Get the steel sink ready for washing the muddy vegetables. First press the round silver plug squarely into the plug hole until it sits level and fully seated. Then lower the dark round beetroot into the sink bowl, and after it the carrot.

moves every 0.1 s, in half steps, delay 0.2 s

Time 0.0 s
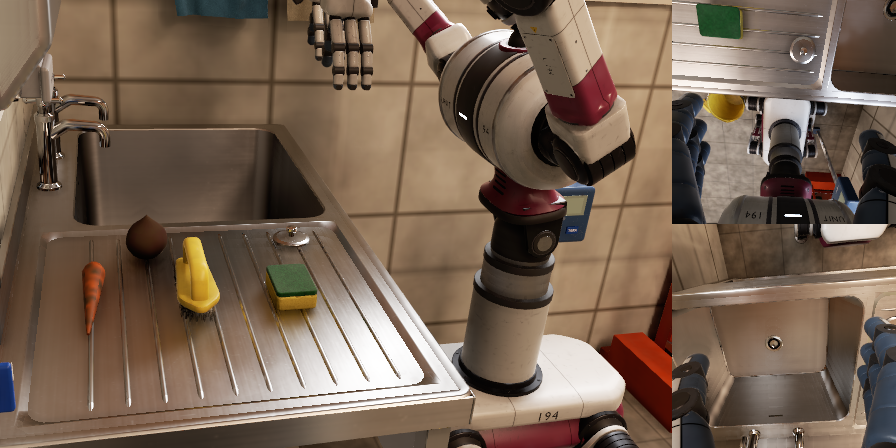C524 R496579654500600500527500404126t500425645i523574647m500574647r477574647e530546721 L505570567500600500473500596126t500576645i523426647m500426647r477426647e563520513

hold
R498506500 L498506500e510492511
R496520499500500498500e504504497 L496522499500500498500e523484531
R494538499e504516497 L494538499e529488542
R494550499502500498500e488540502 L494550499502500498500e522502539
R494558499e468568505 L493560497502500498500e494532499
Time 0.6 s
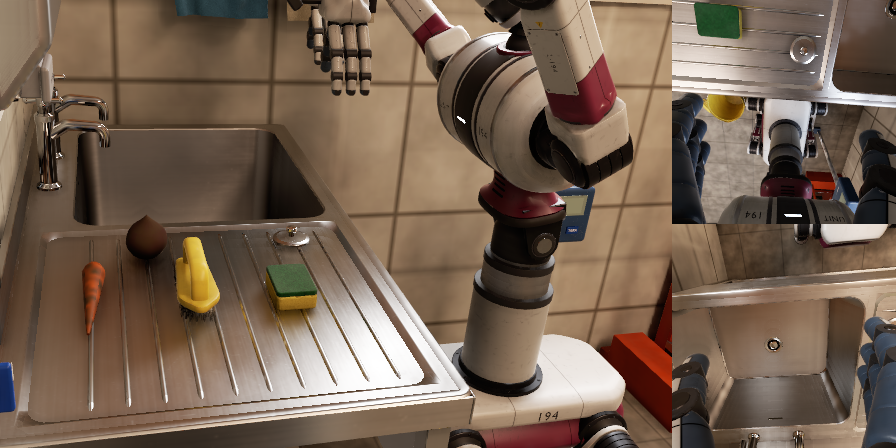C524 R495582654501600500527500404126t500425645i523574647m500574647r477574647e530547721 L504574567501600500473500596126t500576645i523426647m500426647r477426647e565518516

R496554499500500498500e462578506 L496556499e466558461
R498546498e462576504 L498546498e456568448
R500542500e462572502 L500540500e452570448
R502538500e464566501 L502536502e453568454
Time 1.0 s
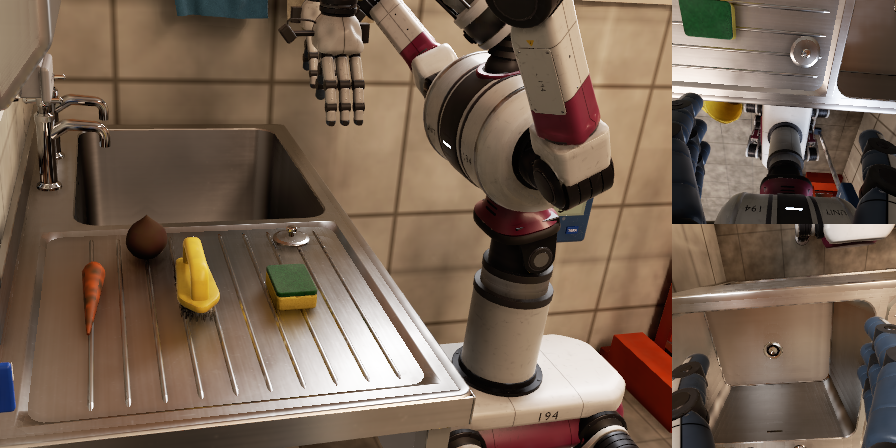C524 R494594653502600501527500404126t500425645i523574647m500574647r477574647e525559721 L503586567502600501473500596126t500576645i523426647m500426647r477426647e564525517

R502538500e465564499 L500536500e453568458
R502536502e465566499 L502536500e452570461
R502534502500500500500e465566499 L504534501500500500500e450572463
R507526503500500502500e467560497 L507524503e455566470
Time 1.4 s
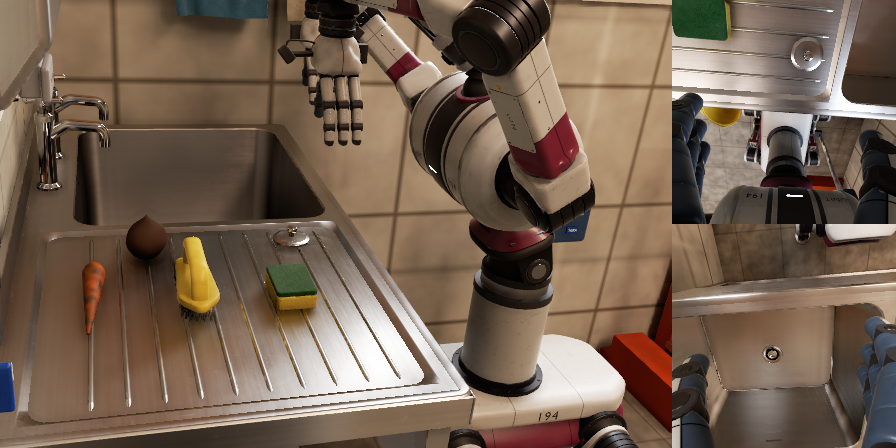C524 R495602653502600501527500404126t500425645i523574647m500574647r477574647e517574722 L503594567502600501473500596126t500576645i523426647m500426647r477426647e554539506

R508512501e475542496 L508510501498500502500e469548480
R508502499500500502500 L508498501e489520492
Le498502498
L502498502500500500500
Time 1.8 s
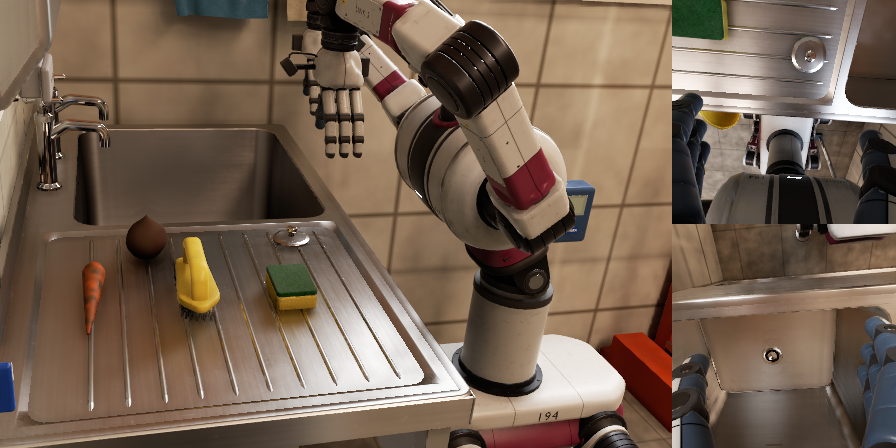C524 R495607654500600500527500404126t500425645i523574647m500574647r477574647e511587722 L504598567500600500472500596126t500576645i523426647m500426647r477426647e545552500

R498504500500500498500 L498506500
hold
R496502486t500508500i500492500m500492500r500492500e484500488 L491504495500504500500t500492500i500508500m500508500r500508500
R496502462t500512500i500488500m500488500r500488500e468492474 L478506487498512502500t500488500i500512500m500512500r500512500
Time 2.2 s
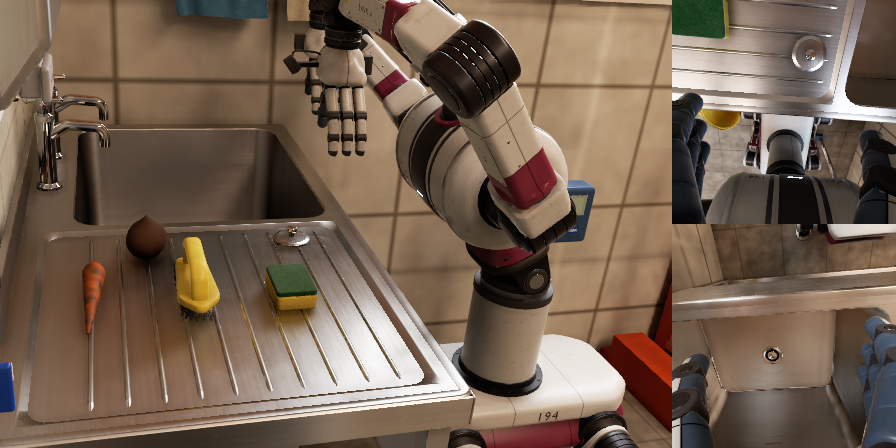C524 R496606654500600500527500404126t500425645i523574647m500574647r477574647e511586722 L504598567500600500472500596126t500576645i523426647m500426647r477426647e545552500

R492508432i500489500m500489500r500489500e449484453 L458516474498522500500t500489500i500511500m500511500r500511500
R488510409t500509499i500490499m500490499r500490499e442472438 L442522464496532501500t500491499i500511499m500511499r500511499
R488512395t500507499i500489499m500489499r500489499e446458423 L435524459496536503500t500493500i500511500m500511500r500511500
R488510389t500506500i500489500m500489500r500489500e451454416 L433522457495538505500t500494500i500511500m500511500r500511500
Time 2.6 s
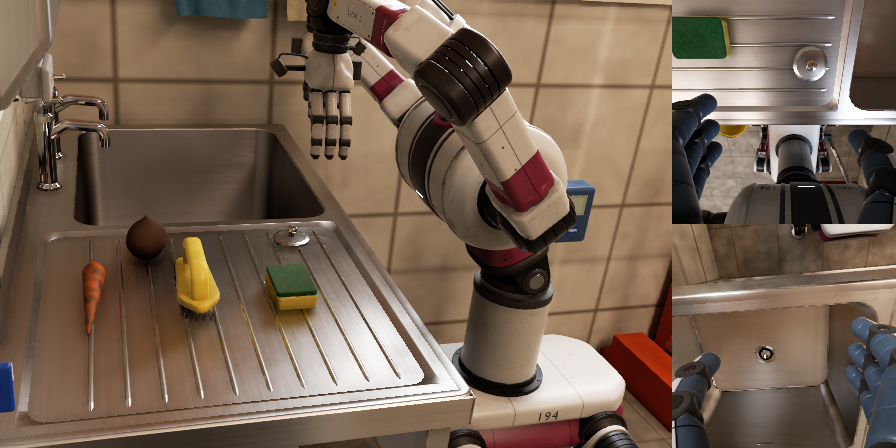C524 R495607643500600501527501404108t500436645i523562647m500562647r477562647e505584716 L498600563500600499484501599109t500565645i523438647m500438647r477438647e543555499

R489510386t500506500i500488500m500488500r500488500e452460408 L431522456495538505500t500494500i500512500m500512500r500512500
R487512387t500507500i500487500m500487500r500487500 L429524456495538505500t500493500i500512500m500512500r500512500
R485516387t500508500i500488500m500488500r500488500 L429526456495538505500t500492500i500512500m500512500r500512500
R487518387t500509500i500488500m500488500r500488500 L431522458495538505500t500491499i500512500m500512500r500512500
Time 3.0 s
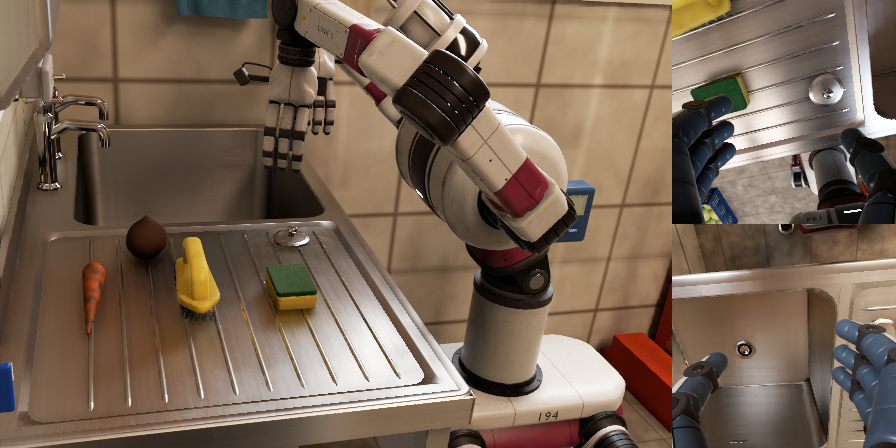C524 R493609620500600501527501404089t500442645i523549647m500549647r477549647e494575698 L484605554497600496512505599088t500558646i523451647m500451647r477451647e536562497

R488524389496500501500t500510500i500488500m500488500r500488500e469488401 L431522458495538505500t500490499i500511500m500511500r500511500e471530498
R488534391t500510500i500488500m500488500r500488500e470500403 L429524458495538505500t500490500i500505500m500505500r500505500e473532496
R487548397t500511500i500489500m500489500r500489500 L427526458495538505500t500489500i500504500m500504500r500504500
R488558407498500500500t500510500i500495500m500495500r500495500 L429524458495538505500t500490500
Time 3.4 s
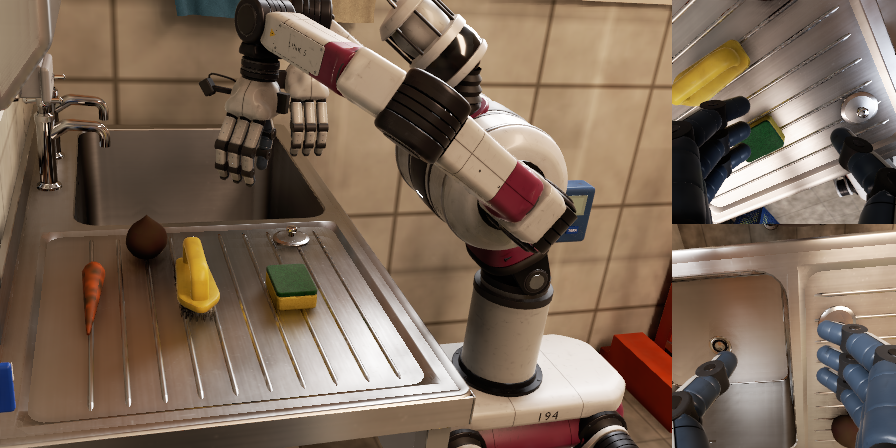C524 R490614596501600501527501404065t500451645i523534647m500534647r477534647e486570676 L469609545493600494539508592066t500549645i523465647m500465647r477465647e531568496

R493560424t500511500i500496500m500496500r500496500 L431522458495538505500t500493500i500501500m500501500r500501500e476530504
R494558446t500512500 L431524456495538505500t500497500i500503500m500503500r500503500e473532506
R494544471t500512500 L431524458495538505500t500497500i500501500m500501500r500501500e479528507
R496518488t500503499i500497500m500497500r500497500 L433520459495538505500i500502500m500502500r500502500e478524513
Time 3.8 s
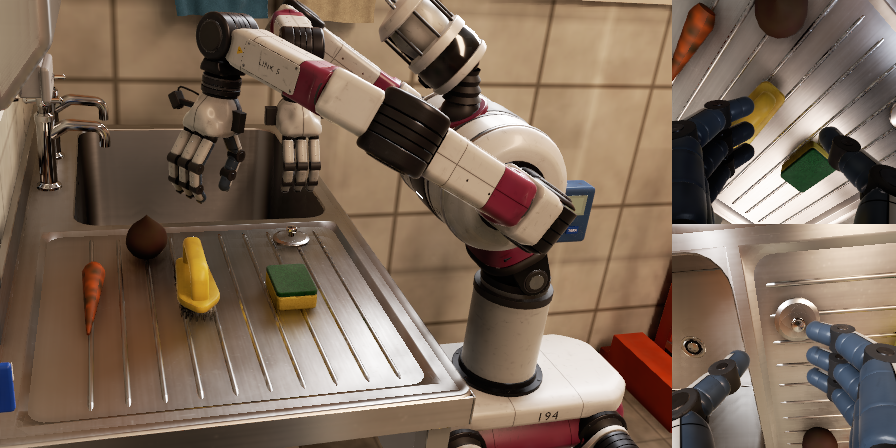C524 R489626578501600501527500404046t500462645i523527647m500527647r477527647e482572658 L454615535489599493563512577054t500539645i523467647m500467647r477467647e526574497

Rt500503499i500499500m500499500r500499500 L438520463495538505500t500492499i500504499m500504499r500504499e478524515
Rt500504499i500499500m500499500r500499500 L438522463495538505500t500499500i500501500m500501500r500501500e476524518
Rt500508498i500497499m500497499r500497499 L442520466495540505500t500495499i500502499m500502499r500502499e478524517
Rt500501500i500500499m500500499r500500499 L449518469495540507500t500499500i500498500m500498500r500498500
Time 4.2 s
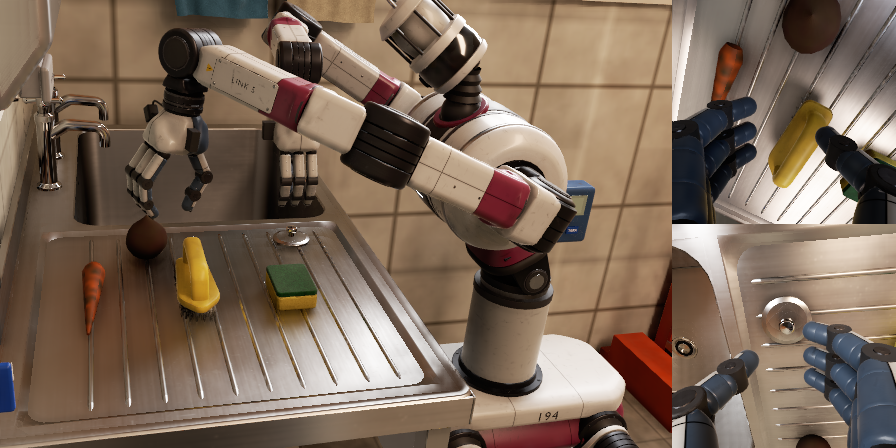C524 R488630575501600500527500404038t500469645i523524647m500524647r477524647e481574654 L442619528486599494579515559050t500537645i523469647m500469647r477469647e520580500

Rt500503500i500498500m500498500r500498500 L451518471495536507500
Rt500499501i500502501m500502501r500502501 L447522467495530505500
R500502500 L445528470496524503500t500501500
L451530471496518503500
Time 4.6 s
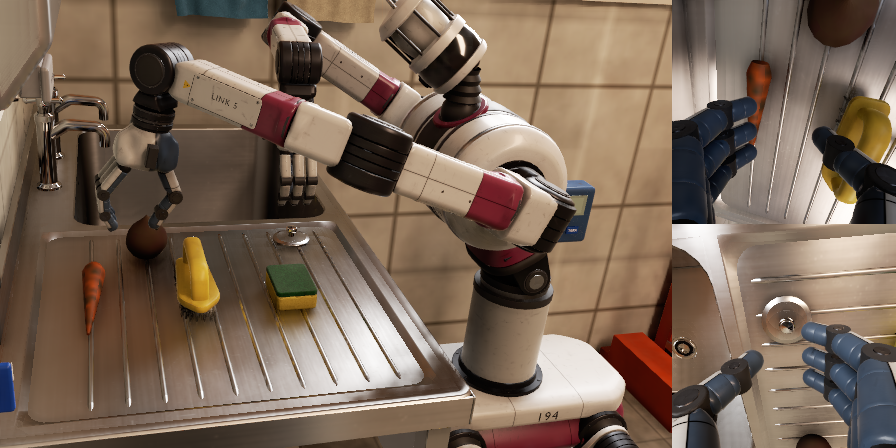C524 R488630575500600500527500404032t500473644i523523646m500523646r477523646e481574655 L429623520480598495593520531047t500534645i523469646m500469646r477469646e516585503

Ri500501500m500501500r500501500 L467522479496510503500
L484510490498504502500
hold
hold
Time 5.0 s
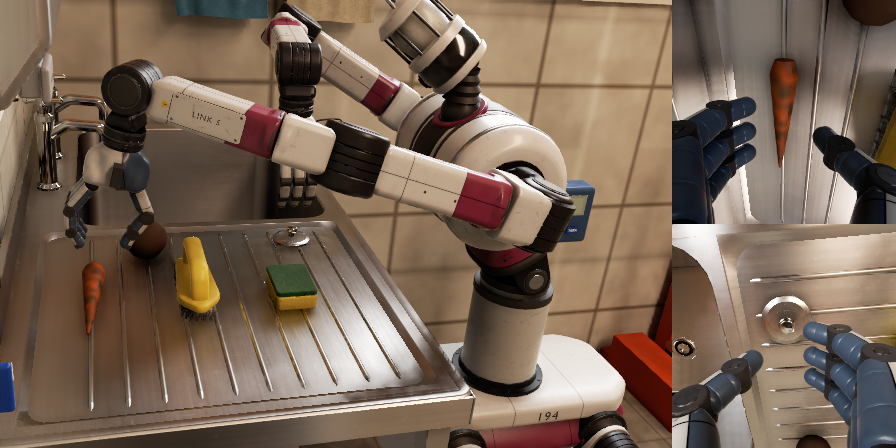C524 R488630575501600500527500404034t500473645i523525647m500525647r477525647e480574655 L420629515479598496596521520048t500534645i523468646m500468646r477468646e510590513

R502526500 L494518501
R504552499e486526498 L490538499500496500500
R504564499 L486554498500494500500
R502560500t500504500i500495500m500495500r500495500 L484558498
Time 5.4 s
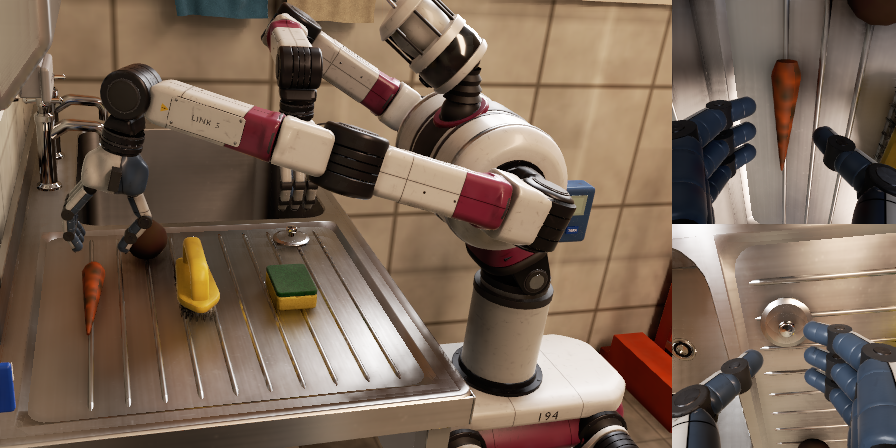C524 R488634575501600500527500404034t500473645i523525647m500525647r477525647e480574655 L419631515479598496596522520048t500534645i523468646m500468646r477468646e509591514

R502550502t500512500i500488500m500488500r500488500 L488550498
R502540502t500509500i500492500m500492500r500492500 L490544499500498500500t500496500i500504500m500504500r500504500
R500524500t500504499i500498499m500498499r500498499 L492538499t500489500i500512500m500512500r500511500
R500510500t500508497i500496498m500495498r500496498 L492532499t500488500r500511500
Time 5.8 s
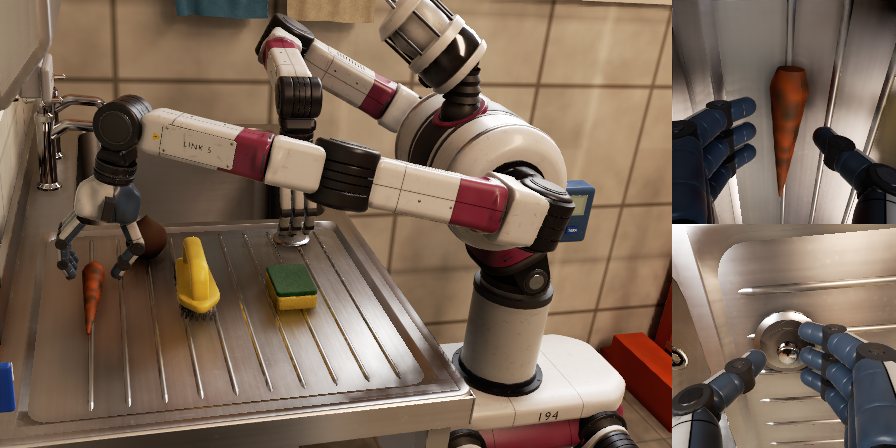C524 R489645575501600500527500404023t500478645i523519647m500519647r477519647e477580654 L416643514479598495595522522048t500534645i523468646m500468646r477468646e507597514

Rt500511496i500494498m500493498r500494498 L495516497t500488500i500511500m500511500r500511500
Rt500511496 Lt500489500i500512500m500512500r500511500
Lt500489500i500510500m500510500r500511500
Rt500509497m500493498 Lt500499500i500501500m500499500r500499500
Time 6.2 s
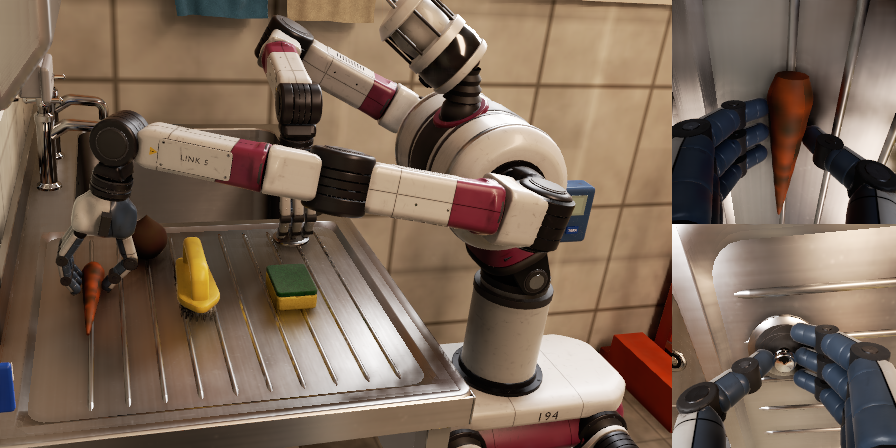C524 R489647575500600500527500404016t500483644i523513645m500517646r477514645e477581654 L415648514479598495595521523024t500523645i523480646m500480646r477480646e506600516

Lt500495497i500502498m500500498r500498499
Ri500499500m500492498r500499500 Lt500490495i500505497m500503497r500500498
Li500506497m500505498r500503498
Lt500489496i500508497m500507498r500505498
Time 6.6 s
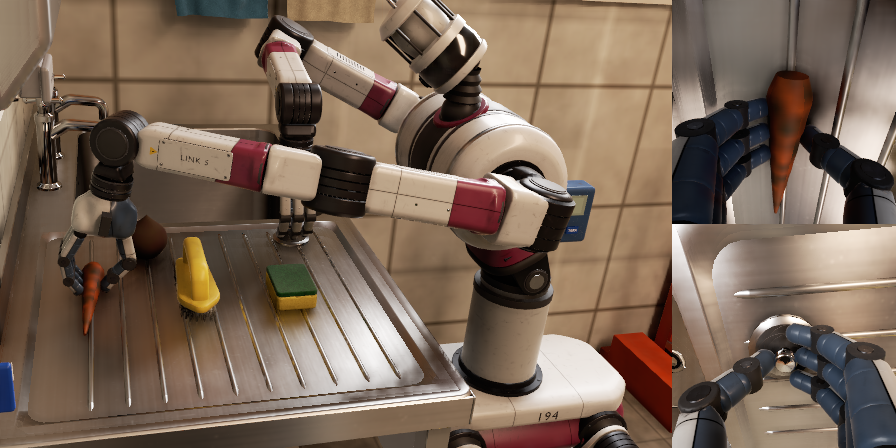C524 R489647575501600499527499404016t500484644i523511645m500517646r477511645e477581654 L415648514479598495595521523022t500521645i523481647m500481647r477482646e506600516

Lt500490497r500505499
Li500508498
R500498500 L500498500
R498480500 L502480502
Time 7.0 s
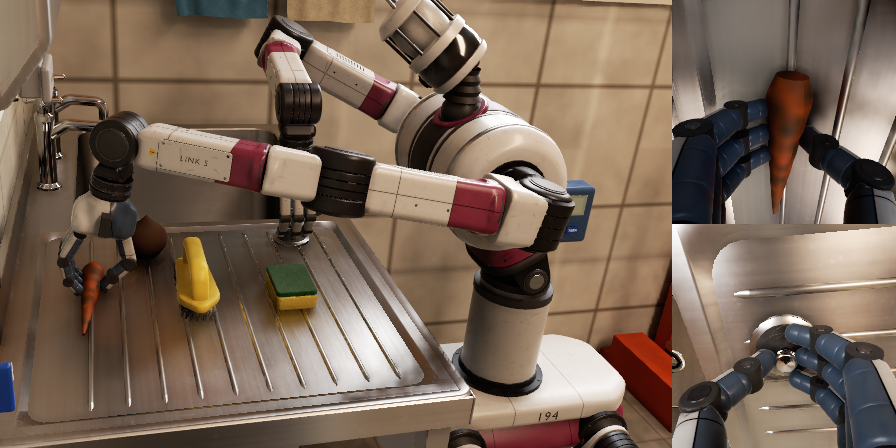C524 R489647575501600499527499404015t500484644i523510645m500517646r477510645e477581654 L415648514479598495595521523020t500520644i523481646m500482646r477483646e506601516

R495458505e505490507 L507456505500498500500
R479444521i500499500m500489497r500499500 L516428514500490502500
R460448542 L526414523500480500500e514456496
R440466561 L533412530500472498500e518454497
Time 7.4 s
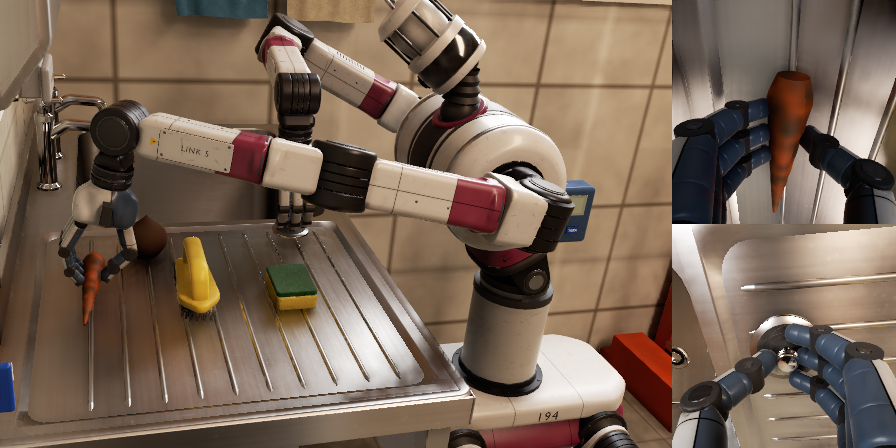C524 R488641576501600500527500404015t500485643i523510645m500518647r477510645e477579655 L416641515479598495594522525020t500521644i523482646m500482646r477483646e507598516

R430488573 L538416539500468498500e522450497
R427496578 L550426549500468500500e526448482
R427498578 L561440556500468500500e529452476
R425506578 L565460559500466498500e525460480
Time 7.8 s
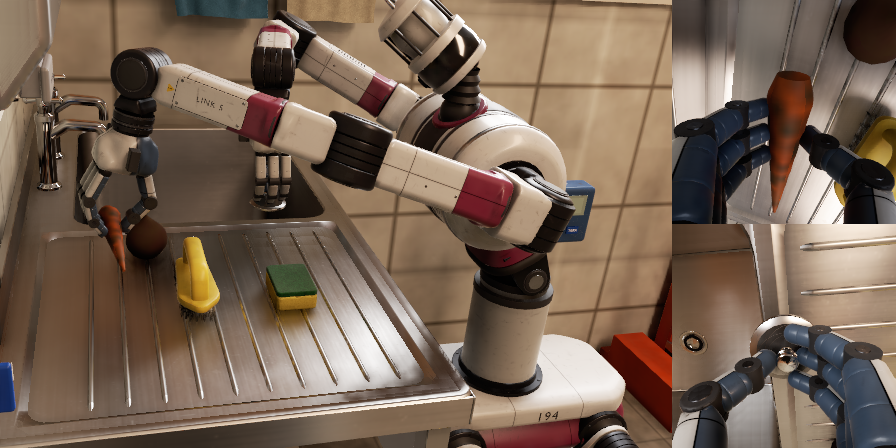C524 R475635589501600499527499404015t500485644i523509645m500518647r477510645e478580667 L424623522480598490587522544020t500521644i523482646m500482646r477484646e510588514

R425514578 L568478565500464498500e524466482
R428524575 L573490570502466498500e522470485
R432534571 L577498569502466498500e519476489
R435550566 L577510569502466498500e513482494
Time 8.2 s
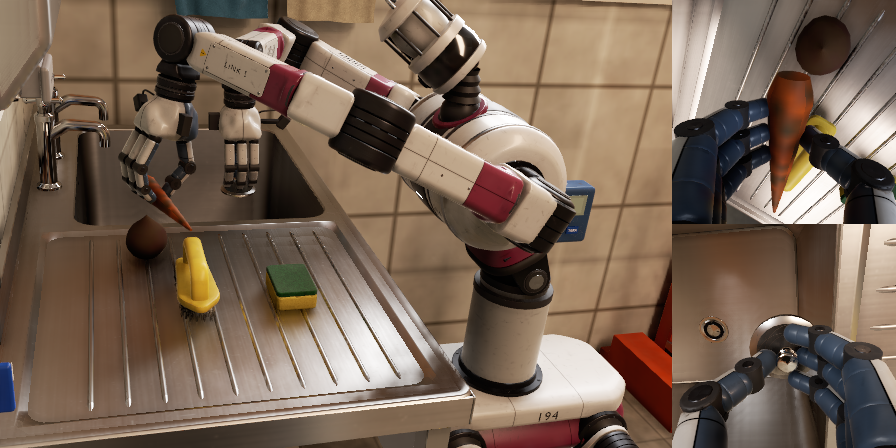C524 R459637606501600499527499404015t500485644i523509645m500518647r477509645e480585681 L438616535483597485574523564020t500521644i523482646m500482646r477484646e516578509

R439562564 L573526570502464498500e508488499
R444574557 L568544565502464498500e502494502
R449578552 L563554559502464498500e497502505
R456584547 L556564552502466498500
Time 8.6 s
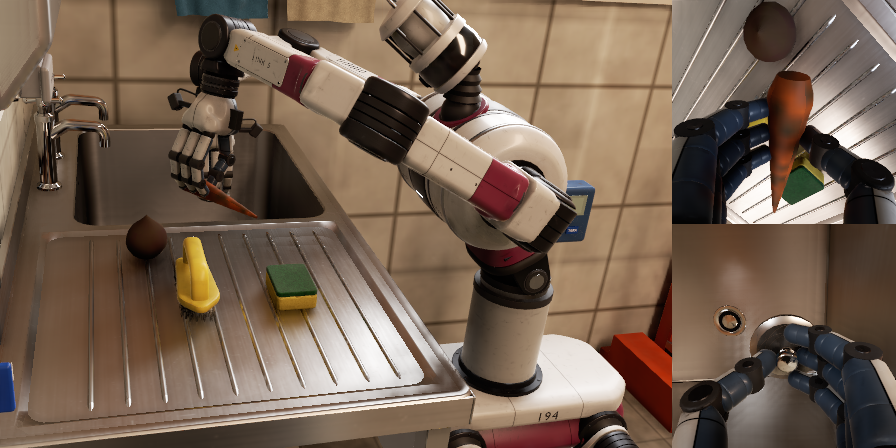C524 R445648620501600500527499404015t500485644i523509645m500518647r477509645e481593691 L454619549487597481555523581020t500521644i523482646m500482646r477484646e520574507

R461588540 L547572546502468498500
R465594538t500507498m500488496e498544512 L535568533500474498500
R467590535e498542510 L524552523500480498500
R472572528e497534507 L512528512
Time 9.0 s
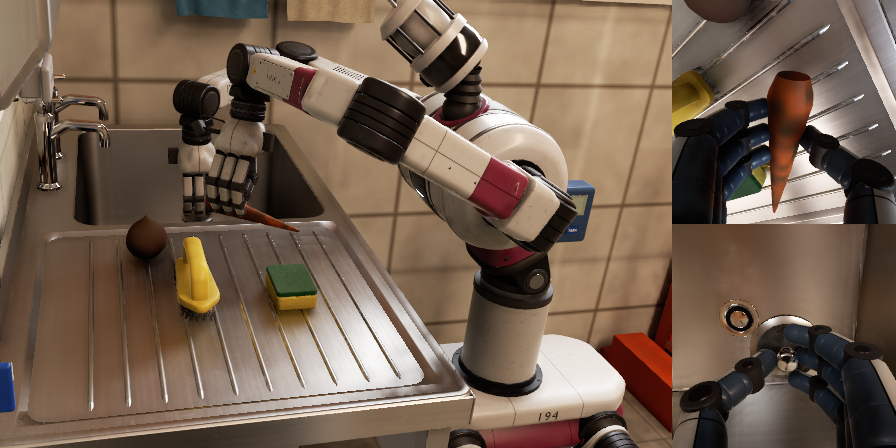C524 R437664629501600500527499404015t500485643i523509645m500518647r477509645e481601695 L464630559491597479536522591020t500521644i523482646m500482646r477484646e519574509

R481552521 L505508503502496500500
R490528512
hold
hold
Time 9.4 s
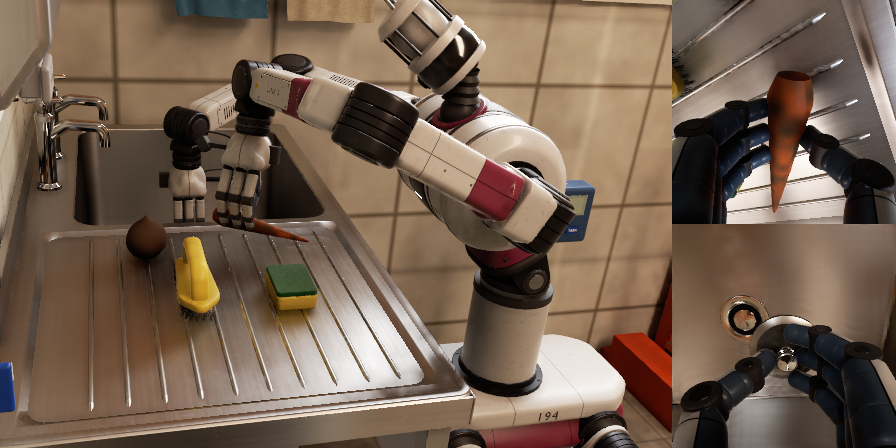C524 R431681636501600500527500404015t500485644i523509645m500518647r477509645e480608696 L467638562494598479527522594020t500521644i523482646m500482646r477484646e517576510

hold
hold
hold
R494520513 L500518500
R486544530 L500536500
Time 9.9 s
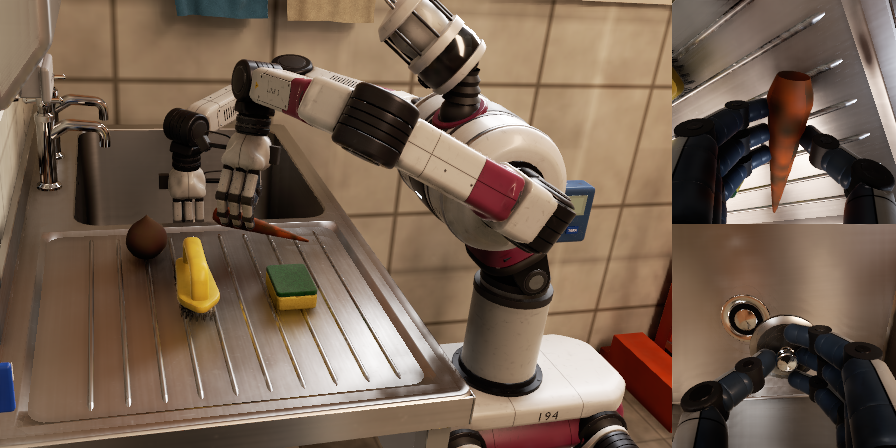C524 R431681636501600500527500404015t500485644i523509645m500518647r477509645e480609696 L467638562494598479527522594020t500521644i523482646m500482646r477484646e517576510

R479568548 L500542500
R474576554 L500534502
R476580554t500506498e505540507 L502526500e493516497
R477578550e503540504 L502522500t500492497i500506498m500504499r500502499e493516497
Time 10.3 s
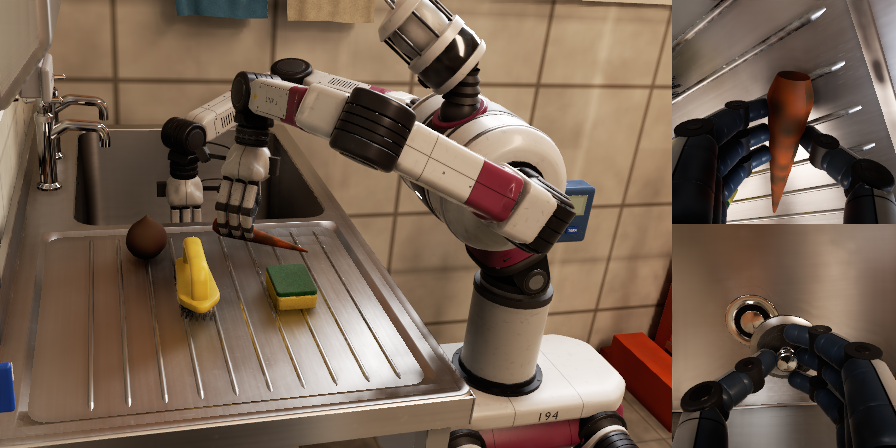C524 R428690641501600500527500404015t500485644i523509645m500518647r477509645e481612698 L467644562494598479527522594020t500521644i523482646m500482646r477484646e516578509

R483572535e500534498 L500514500t500497500i500502500m500501500r500501500
R491564522 Lt500501500i500499500m500499500r500499500
R495552509 Lt500503500i500498500m500498500r500498500
R498544502 Lt500504500i500497500m500497500r500497500
